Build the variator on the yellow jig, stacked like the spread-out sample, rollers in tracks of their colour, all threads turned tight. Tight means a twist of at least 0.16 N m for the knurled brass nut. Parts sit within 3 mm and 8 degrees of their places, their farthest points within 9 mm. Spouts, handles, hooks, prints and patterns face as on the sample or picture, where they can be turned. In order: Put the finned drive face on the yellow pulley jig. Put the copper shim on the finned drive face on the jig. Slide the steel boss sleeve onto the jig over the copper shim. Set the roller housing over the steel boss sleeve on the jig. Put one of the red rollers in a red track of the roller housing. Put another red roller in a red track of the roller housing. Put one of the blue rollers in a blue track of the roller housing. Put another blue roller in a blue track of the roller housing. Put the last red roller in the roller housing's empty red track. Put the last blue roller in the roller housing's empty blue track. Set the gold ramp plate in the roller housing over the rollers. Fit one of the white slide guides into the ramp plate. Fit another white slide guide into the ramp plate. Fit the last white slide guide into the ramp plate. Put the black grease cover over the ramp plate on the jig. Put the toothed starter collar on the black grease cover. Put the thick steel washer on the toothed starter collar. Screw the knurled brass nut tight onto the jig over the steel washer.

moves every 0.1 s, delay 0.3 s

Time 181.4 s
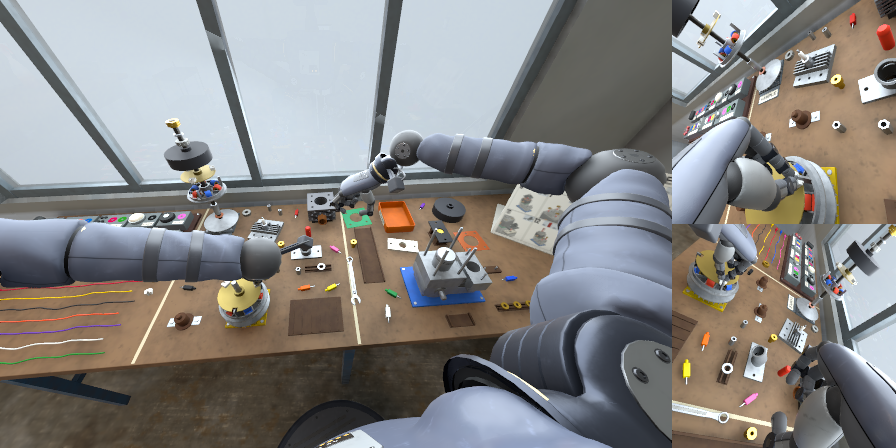C545 R511603366500600500402500517020t517522606i517572608m506543574r490540566l479539560e603547323 L449624329487599492562502421000t514460624i516448626m507457572r490460564l479461557e404542284 E476545

L500508498m500500497r500499498l500499498
L500504498
L500499498
L500490498
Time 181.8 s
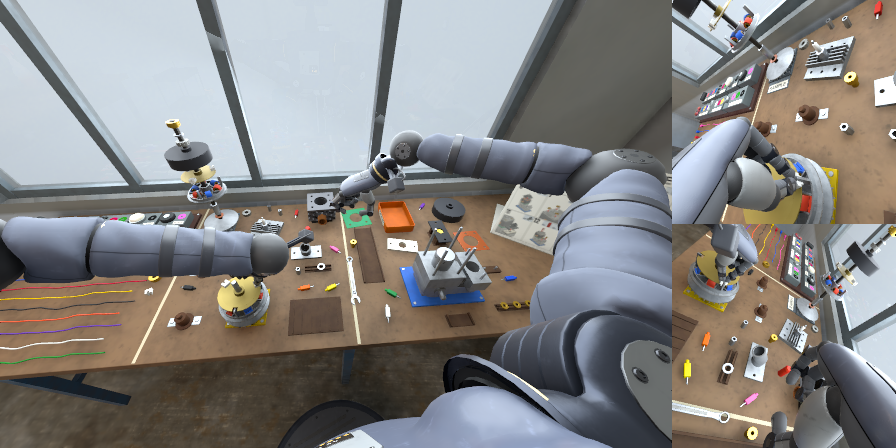C545 R511603366500600500402500517020t517522606i517572608m506543574r490540566l479539560e602547323 L449624329487599491569503428000t513461624i517449625m506457568r490459561l479460555e406543285 E476545

L499482498
L499486499
Lt502491498i500509497m500499500r500499499
Lt502490497i501510496m500499499r500499498l500500499
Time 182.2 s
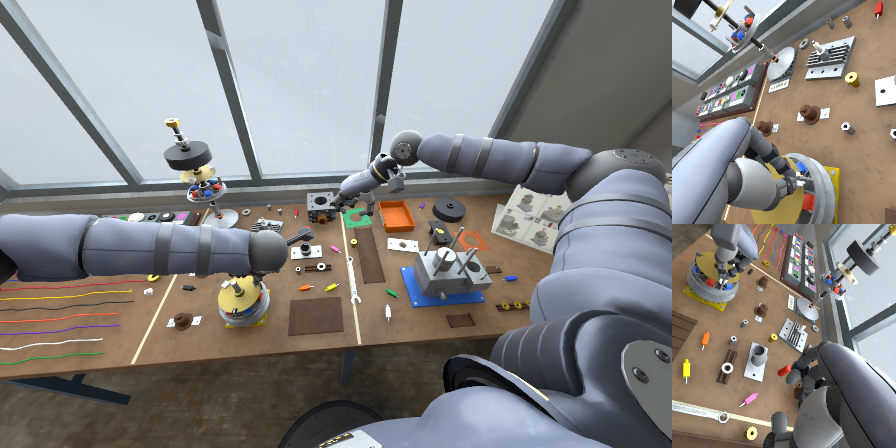C545 R511603366500600500402500517020t517522606i517572608m506543574r490540566l479539560e603547323 L449620328487599490569502427000t514460624i518450625m506457567r490459560l479459554e405540284 E476545

L500500501t503489496i502511496m500499498
Lt502496499i500500501m500500501r500500501l501500500
L500499499t502494499i500501500m500501503r500501503l501501503
Lm500501504r500501504
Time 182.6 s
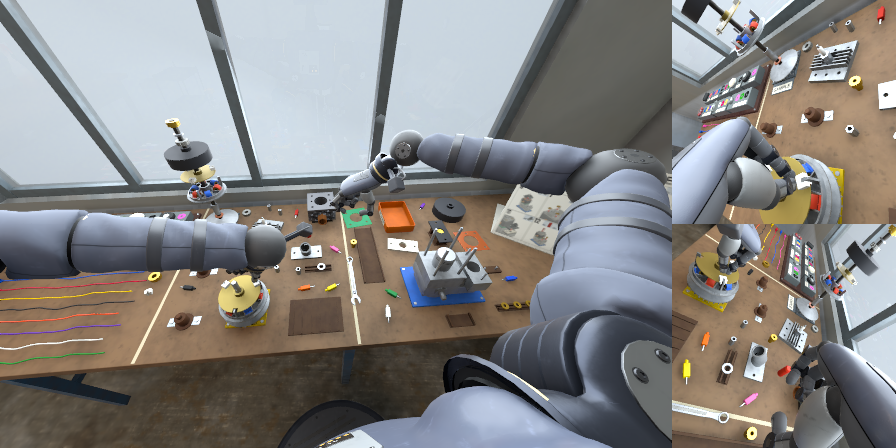C545 R511603366500600500402500517020t517522606i517572608m506543574r490540566l479539560e603547323 L449619328487599490569502427000t513461625i517452625m506456566r490458558l478459553e405540283 E476545

Lt502493499
Lt502494498r500500501
Lt502495498
hold
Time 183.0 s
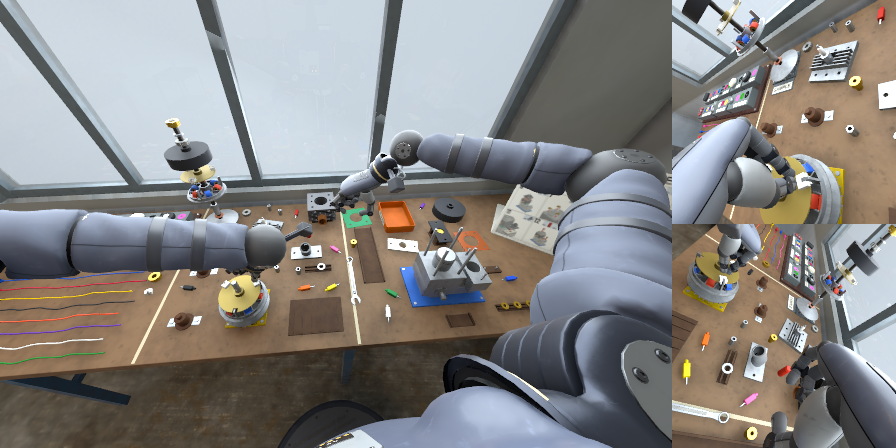C545 R511603366500600500402500517020t517522606i517572608m506543574r490540566l479539560e603547323 L449619328487599490569502427000t513459625i517449626m506457570r490459562l479460556e405540283 E476545

Lr500500499
Lm500500499l500500499
L500497500t501498499i500501499
L500491500t501507500i499492501m500500502r500500502l500500502
L499480500t501516500i498481501m500500504l500501503e499485496
L497468500t501518500i498481500m500500505
L488467500500506500500i499488499m500500502r500500502l500500502
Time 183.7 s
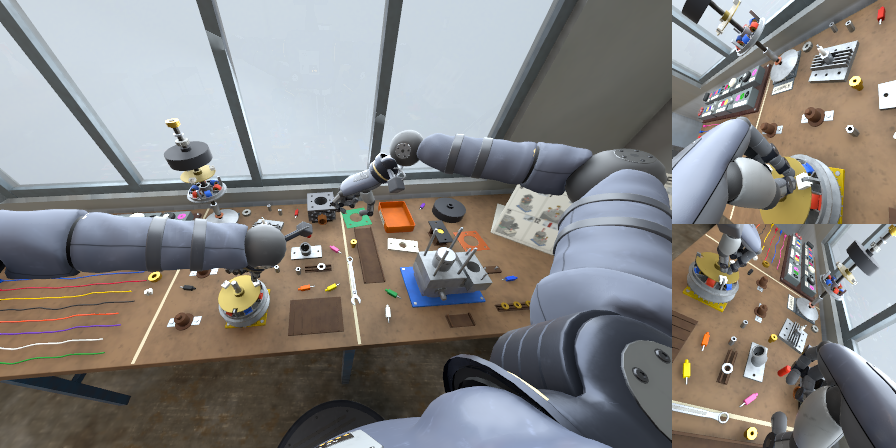C545 R511603366500600500402500517020t517522606i517572608m506543574r490540566l479539560e603547323 L449618328487599490569502427000t513460624i517448626m506457569r490459562l479460556e405539283 E476545

L476476501499516500500t500505500m500500501
L464491501499524500500r500500502
L455506502500528500500r500501501e454501457
L451516501500530500500e454508452
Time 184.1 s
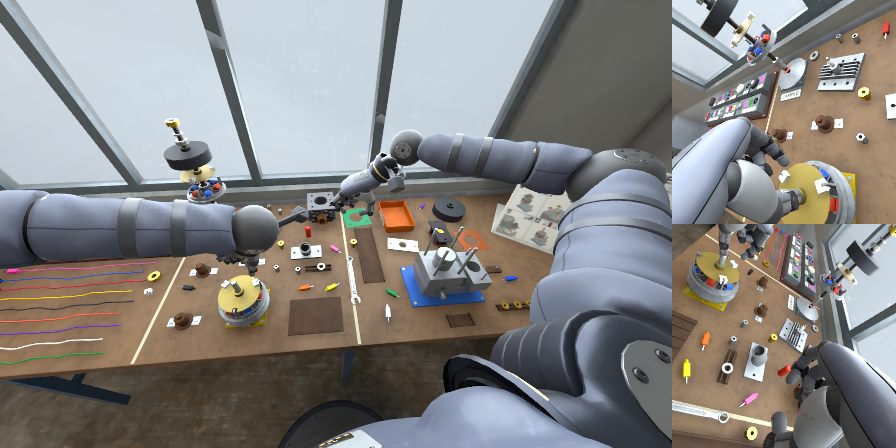C545 R511602366500600500402500517020t517522606i517572608m506543574r490540566l479539560e602547323 L445606328487599491564502423020t515477624i515429626m506457574r490459565l478461559e397530276 E476545

L452518501500531500500e459512450
L452519502500531500500e465513450
L451519502500531500500e473511454
L452519502500529500500
